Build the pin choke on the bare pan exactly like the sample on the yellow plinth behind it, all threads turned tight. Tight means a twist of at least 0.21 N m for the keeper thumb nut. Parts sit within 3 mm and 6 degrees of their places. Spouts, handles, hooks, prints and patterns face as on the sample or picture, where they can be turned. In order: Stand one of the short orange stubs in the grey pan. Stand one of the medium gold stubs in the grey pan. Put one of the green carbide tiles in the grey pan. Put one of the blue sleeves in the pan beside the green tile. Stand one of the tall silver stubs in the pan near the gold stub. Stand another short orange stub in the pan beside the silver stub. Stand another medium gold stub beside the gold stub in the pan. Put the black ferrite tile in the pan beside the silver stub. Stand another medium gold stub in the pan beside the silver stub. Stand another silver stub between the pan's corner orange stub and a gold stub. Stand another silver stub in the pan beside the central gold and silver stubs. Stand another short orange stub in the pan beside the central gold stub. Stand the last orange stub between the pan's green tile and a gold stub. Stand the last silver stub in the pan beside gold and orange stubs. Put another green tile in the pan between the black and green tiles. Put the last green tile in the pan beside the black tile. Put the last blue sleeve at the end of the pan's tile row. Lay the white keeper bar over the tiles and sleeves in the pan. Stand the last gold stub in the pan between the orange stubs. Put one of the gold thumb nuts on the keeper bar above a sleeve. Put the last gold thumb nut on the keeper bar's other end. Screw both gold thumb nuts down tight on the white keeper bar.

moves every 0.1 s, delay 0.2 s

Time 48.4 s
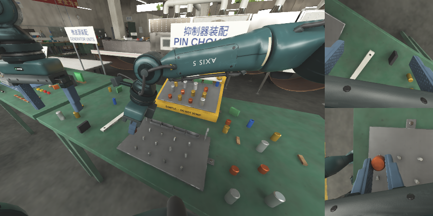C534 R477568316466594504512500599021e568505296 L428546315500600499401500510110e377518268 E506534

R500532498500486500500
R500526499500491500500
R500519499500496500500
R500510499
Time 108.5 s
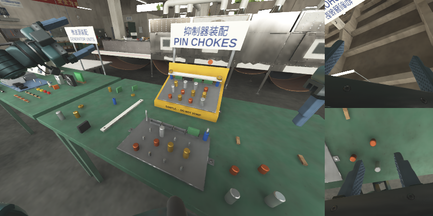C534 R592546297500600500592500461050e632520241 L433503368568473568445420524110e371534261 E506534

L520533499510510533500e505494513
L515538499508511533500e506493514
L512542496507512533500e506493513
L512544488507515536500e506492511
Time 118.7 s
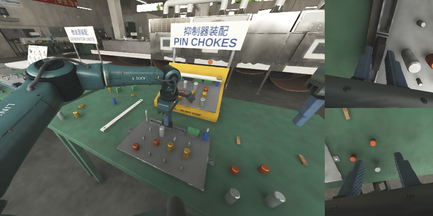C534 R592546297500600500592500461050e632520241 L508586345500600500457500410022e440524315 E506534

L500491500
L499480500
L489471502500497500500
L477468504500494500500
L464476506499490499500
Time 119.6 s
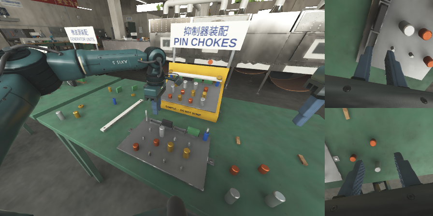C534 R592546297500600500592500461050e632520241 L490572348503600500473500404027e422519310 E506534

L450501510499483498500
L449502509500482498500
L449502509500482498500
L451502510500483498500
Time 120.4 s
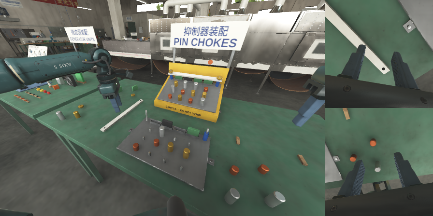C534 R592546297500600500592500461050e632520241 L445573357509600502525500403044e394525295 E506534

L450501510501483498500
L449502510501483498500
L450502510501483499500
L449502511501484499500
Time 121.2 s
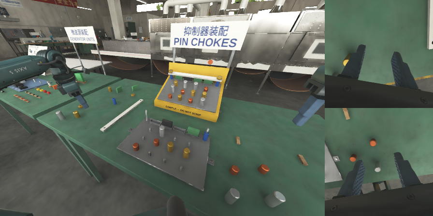C534 R592546297500600500592500461050e632520241 L400575365512599510569499428044e384530286 E506534

L480512504501496500500
L492510503
L497504501
hold
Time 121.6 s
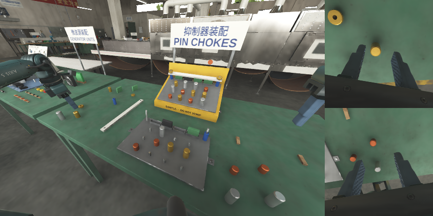C534 R592546297500600500592500461050e632520241 L387580367511599513576500435044e384531286 E506534

hold
L499507498
L498516496
L499521496
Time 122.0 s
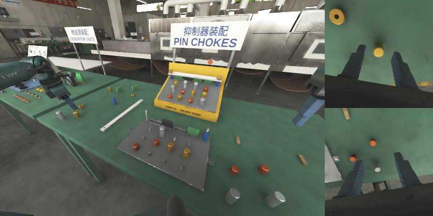C534 R592546297500600500592500461050e632520241 L386582367511599513576500435044e384531286 E506534

L500520498
L500516500
L500511500
L500506500
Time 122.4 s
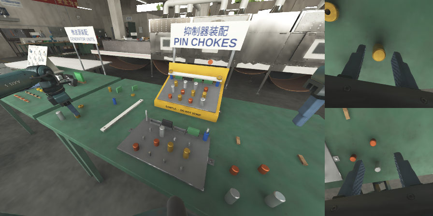C534 R592546297500600500592500461050e632520241 L386590366511599513576500435044e382534284 E506534

hold
hold
L500500500500500500460
L500500500500500500460
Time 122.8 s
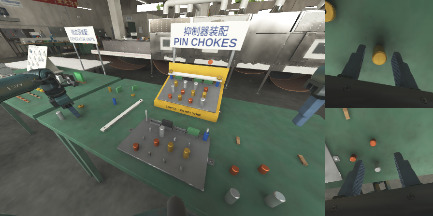C534 R592546297500600500592500461050e632520241 L386591366511599513576500435044e382535284 E506534

L500500500500500500460
hold
hold
hold
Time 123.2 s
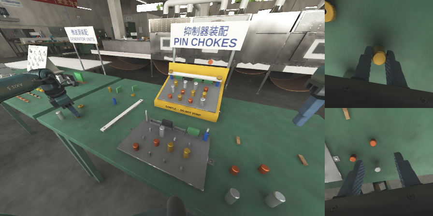C534 R592546297500600500592500461050e632520241 L386591366511599513576500435022e382535284 E506534

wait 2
L505491499
L512483497
L526482493
L539486489
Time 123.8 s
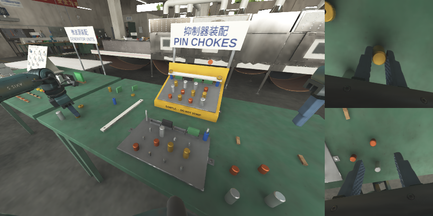C534 R592546297500600500592500461050e633520241 L388589366511599513576500435021e382534284 E506534

L546490487
L548494487
L549496487e503493503
L550497486
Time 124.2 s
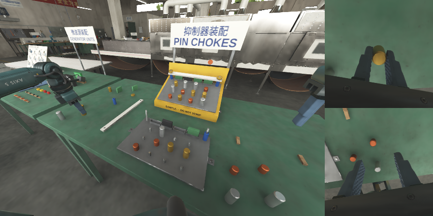C534 R592546297500600500592500461050e632520241 L405584361511599513576500435021e381532282 E506534

L550497486
L548497487
L548497487
L550497487e514490515
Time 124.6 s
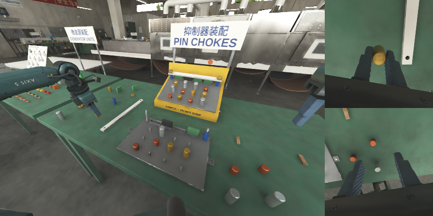C534 R592546297500600500592500461050e632520241 L427582355511598513576500435021e384529285 E506534

L549497487e516488516
L549496487
L549496487
L549497487
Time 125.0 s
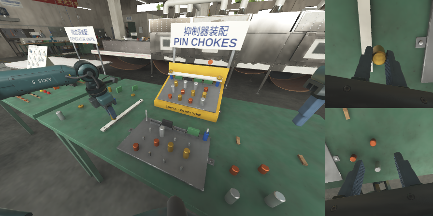C534 R592546297500600500592500461050e632520241 L452581349511598513576500435021e390525292 E506534

L549497487
L548498487e529488518
L547500487
L542502488
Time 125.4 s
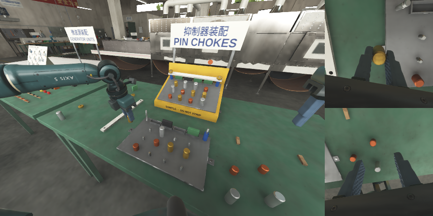C534 R592546297500600500592500461050e632521241 L471580344512598513576500435021e402521300 E506534

L531507491
L517511496
L507508499
hold
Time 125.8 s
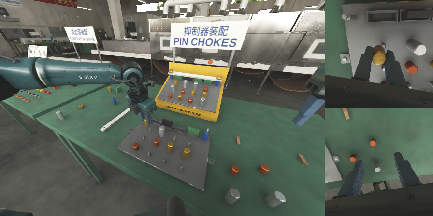C534 R592546297500600500592500461050e632520241 L487581340511598513576500435021e412519306 E506534

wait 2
L499500500
L499502500
L499504499
L500505499
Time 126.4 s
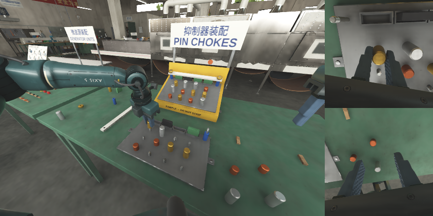C534 R592546297500600500592500461050e632520241 L488583340512598513576499435021e412520306 E506534

L500506500
L500506500
L500505500
L500505500
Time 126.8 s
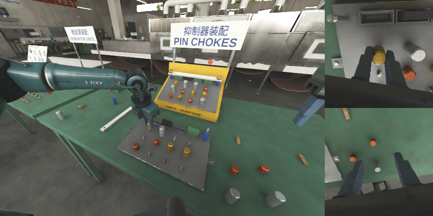C534 R592546297500600500592500461050e632520241 L488586339512598513576499435021e412521307 E506534

L500505500
L500505500
L500504500
hold
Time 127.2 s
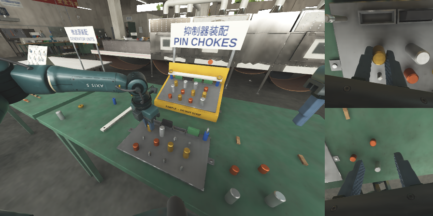C534 R592546297500600500592500461050e632520241 L488588339512598513576499435021e412522307 E506534

hold
L500499500500500500511
hold
L500500500
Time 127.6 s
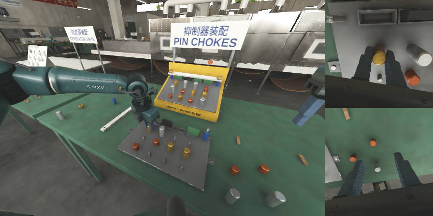C534 R592546297500600500592500461050e632520241 L488589339512598513576499435022e412522307 E506534

hold
hold
L500492500
L500481500
L489474502500499500500
